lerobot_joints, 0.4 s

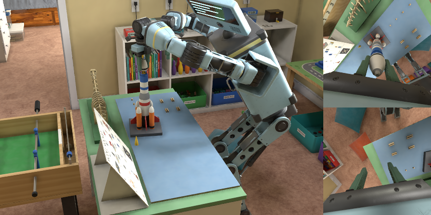R joints 131 65 -82 122 103 -102 58, 417 -302 270, 0 0 -100, 0 100 0, 59. L joints 144 16 -94 66 -70 102 1, 581 103 371, -1 0 -100, -76 -65 1, 40. Torso joints 361. Base. Camera 652 1841 1096, -8 -87 -48, -100 9 0
{"right_j1.pos": 130.6, "right_j2.pos": 65.0, "right_j3.pos": -82.0, "right_j4.pos": 121.9, "right_j5.pos": 102.9, "right_j6.pos": -102.4, "right_j7.pos": 58.4, "right_grip.pos": 54, "left_j1.pos": 144.5, "left_j2.pos": 16.2, "left_j3.pos": -94.0, "left_j4.pos": 65.5, "left_j5.pos": -69.5, "left_j6.pos": 102.4, "left_j7.pos": 1.1, "left_grip.pos": 37, "t1.pos": 361.4, "forward.pos": 0.0, "left.pos": 0.0, "turn_left.pos": 0.0}

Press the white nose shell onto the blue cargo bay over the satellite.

{"right_j1.pos": 130.6, "right_j2.pos": 65.0, "right_j3.pos": -82.0, "right_j4.pos": 121.9, "right_j5.pos": 102.9, "right_j6.pos": -102.4, "right_j7.pos": 58.4, "right_grip.pos": 54, "left_j1.pos": 142.9, "left_j2.pos": 17.6, "left_j3.pos": -94.3, "left_j4.pos": 68.8, "left_j5.pos": -70.4, "left_j6.pos": 100.5, "left_j7.pos": 2.0, "left_grip.pos": 1, "t1.pos": 361.4, "forward.pos": 0.0, "left.pos": -0.1, "turn_left.pos": 0.0}
